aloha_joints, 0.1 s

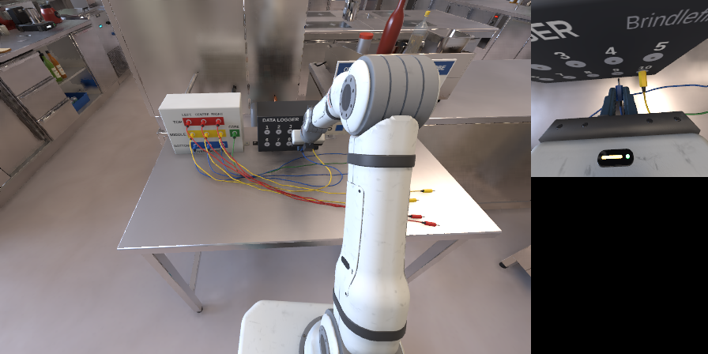R joints -3 29 102 6 18 -8, 704 44 49, 51 6 -86, 11 -99 -1, 12. Torso joints 438. Base. Head 3 46. Camera 4 154 591, 70 4 -72, 5 -100 0
[-0.057, 0.514, 1.783, 0.107, 0.307, -0.144, 0.11, 0.438, 0.000, 0.000, 0.000, 0.054, 0.798]

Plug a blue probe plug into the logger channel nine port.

[-0.059, 0.530, 1.752, 0.099, 0.322, -0.134, 0.00, 0.438, 0.000, 0.000, 0.000, 0.053, 0.798]
